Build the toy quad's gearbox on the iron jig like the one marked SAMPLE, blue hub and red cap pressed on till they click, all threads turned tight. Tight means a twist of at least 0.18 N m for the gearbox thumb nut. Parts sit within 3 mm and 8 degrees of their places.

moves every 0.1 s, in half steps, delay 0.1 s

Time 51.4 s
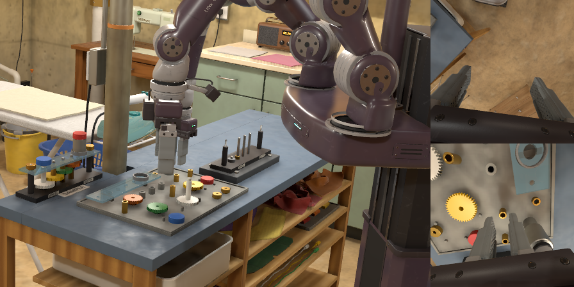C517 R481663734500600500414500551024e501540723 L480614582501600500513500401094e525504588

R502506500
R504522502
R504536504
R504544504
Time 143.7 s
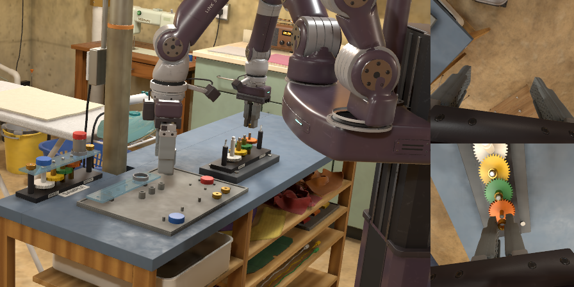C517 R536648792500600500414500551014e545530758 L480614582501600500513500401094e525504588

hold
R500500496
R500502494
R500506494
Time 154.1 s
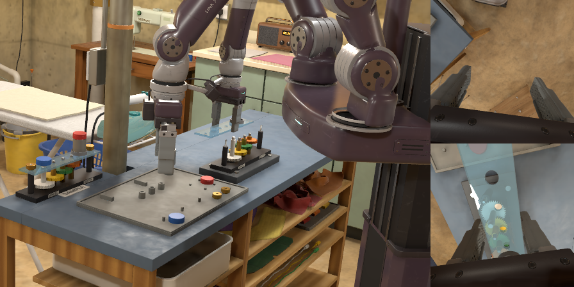C517 R517645771499600500414499551056e531524747 L480614582501600500513500401094e525504588

R565498554
R542512535
R521522517
R508516507
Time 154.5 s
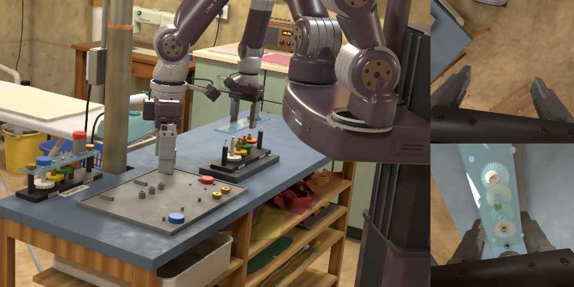C517 R530646783499600500414499551056e540526753 L480614582501600500513500401094e525504588

hold
R502498498
hold
hold
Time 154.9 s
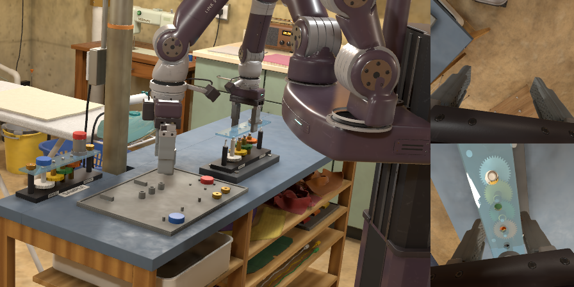C517 R531649784500600500414500551056e541528754 L480614582501600500513500401094e525504588

hold
R502498498
R502500496
R502502496
R502504496
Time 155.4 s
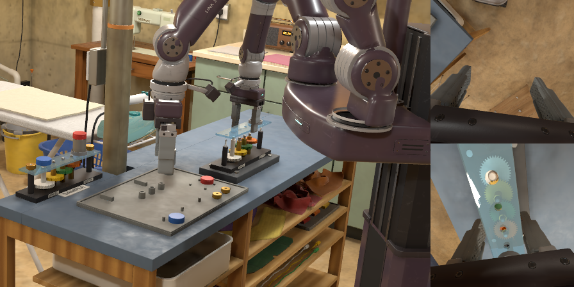C517 R531649784500600500414500551056e541529755 L480614582501600500513500401094e525504588

R502506498
R502508500
R502508498
R502508498
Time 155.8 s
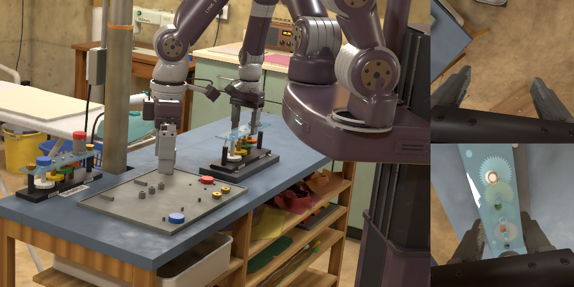C517 R531651784500600500414500551056e540530755 L480614582501600500513500401094e525504588

R502506498
R502506498
R502508498
R502508498
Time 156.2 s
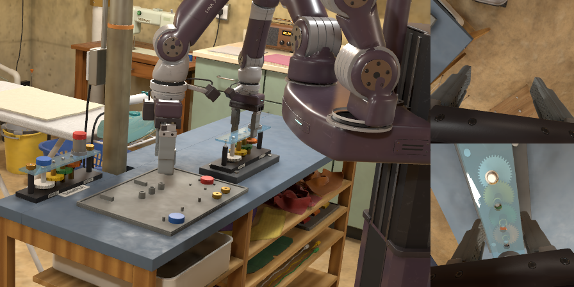C517 R531653784500600500414500551056e540532756 L480614582501600500513500401094e525504588

R502506498
R502506498
R502506498
R502506498
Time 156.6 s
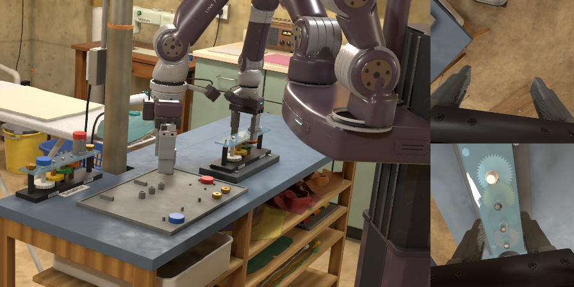C517 R531655784500600500414500551056e540534757 L480614582501600500513500401094e525504588

R502506498
hold
hold
hold
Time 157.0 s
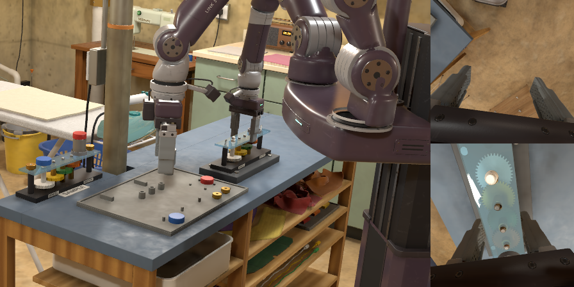C517 R531656784500600501414499551056e540535757 L480614582501600500513500401094e525504588

R502498500500500500500
hold
hold
hold
R502498496500500500512
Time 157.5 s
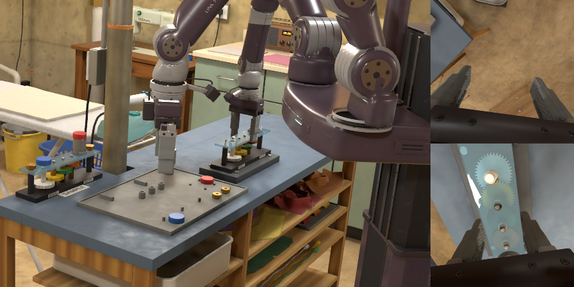C517 R531656784500600501414500551056e540535757 L480614583501600500513500401094e525504588

hold
hold
hold
hold
R502484498
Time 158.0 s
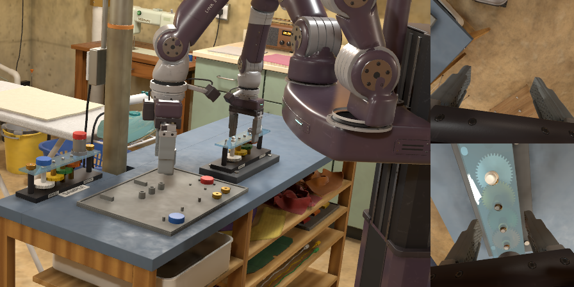C517 R531656784500600500414500551068e540535757 L480614582501600500513500401094e525504588

R502462496500500500467
R499446480500498500500
R495440460500494500500
R486458433498492500500
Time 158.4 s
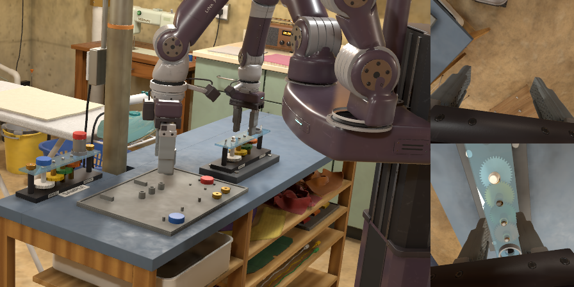C517 R530649782500600501414500550035e540529754 L480614583501600500513500401094e525504588

R482484409498490500500
R479500398500488500500
R479504396500488500500
R481506395498488500500
